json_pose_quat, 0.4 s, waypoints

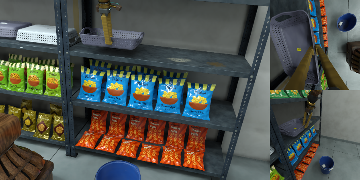R 643 -468 1029, 35 -1 -94, -94 1 -35, 2. Camera -716 -915 1365, 89 17 -42, 22 -97 6
{"arm": {"position": [0.643, -0.468, 1.029], "rotation": [0.124, -0.691, 0.700, -0.129], "gripper": 0.002}}

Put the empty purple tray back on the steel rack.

{"arm": {"position": [0.725, -0.465, 0.999], "rotation": [0.136, -0.689, 0.699, -0.138], "gripper": 0.000}}
